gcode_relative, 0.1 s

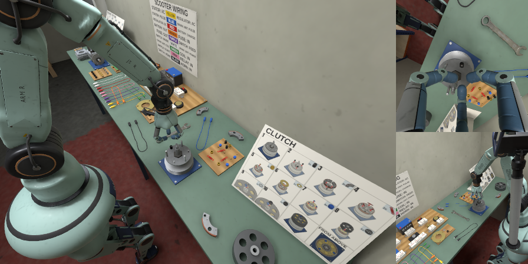R 359 -42 160, 0 1 -100, 100 5 0, 19, tips 0 -17 132, 15 8 133, -15 9 133. Base. Camera 145 -526 736, 41 55 -73, 79 -62 -2

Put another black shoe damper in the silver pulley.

G4 P0
